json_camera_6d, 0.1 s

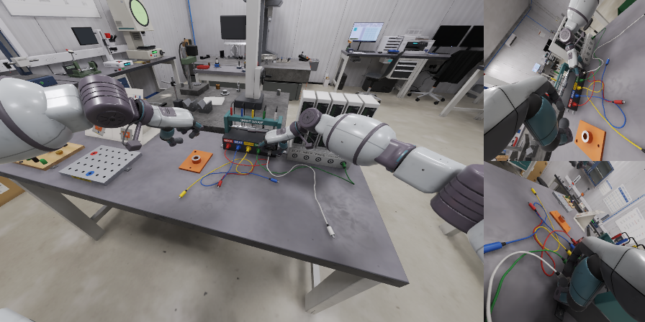R 140 -45 806, -9 53 84, -98 -20 2, 7, tips 29 39 134, 27 77 135, 8 56 80. L -199 -79 576, -9 38 92, -84 47 -27, 9, tips 25 -37 133, 26 -79 135, 9 -55 93. Base. Camera 534, 0 -76 -65
{"right": {"position": [0.140, -0.045, 0.806], "rotation": [-0.183, 0.823, -0.537, -0.979, -0.205, 0.021], "gripper": 0.007, "thumb": [0.029, 0.039, 0.134], "index": [0.027, 0.077, 0.135], "middle": [0.008, 0.056, 0.080]}, "left": {"position": [-0.199, -0.079, 0.576], "rotation": [0.539, 0.796, -0.276, -0.838, 0.473, -0.272], "gripper": 0.009, "thumb": [0.025, -0.037, 0.133], "index": [0.026, -0.079, 0.135], "middle": [0.009, -0.055, 0.093]}, "base": [0.000, 0.000, 0.000]}

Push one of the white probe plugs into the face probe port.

{"right": {"position": [0.145, -0.064, 0.761], "rotation": [-0.205, 0.839, -0.503, -0.976, -0.216, 0.038], "gripper": 0.010, "thumb": [0.026, 0.037, 0.134], "index": [0.026, 0.080, 0.135], "middle": [0.008, 0.055, 0.088]}, "left": {"position": [-0.203, -0.064, 0.576], "rotation": [0.698, 0.691, -0.187, -0.700, 0.603, -0.382], "gripper": 0.009, "thumb": [0.025, -0.037, 0.134], "index": [0.026, -0.080, 0.136], "middle": [0.009, -0.055, 0.092]}, "base": [0.000, 0.000, 0.000]}
